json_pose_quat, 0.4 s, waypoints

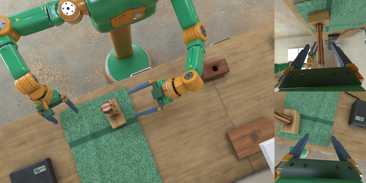R 368 -366 147, 45 6 -89, 13 -99 0, 80. L 428 -92 209, -6 -83 -55, 100 -7 -1, 78. Camera 502 -112 958, -15 6 -99, 37 93 0
{"right": {"position": [0.368, -0.366, 0.147], "rotation": [0.015, -0.971, -0.063, -0.231], "gripper": 0.080}, "left": {"position": [0.428, -0.092, 0.209], "rotation": [0.320, 0.642, 0.604, -0.348], "gripper": 0.078}}

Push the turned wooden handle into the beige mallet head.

{"done": true}
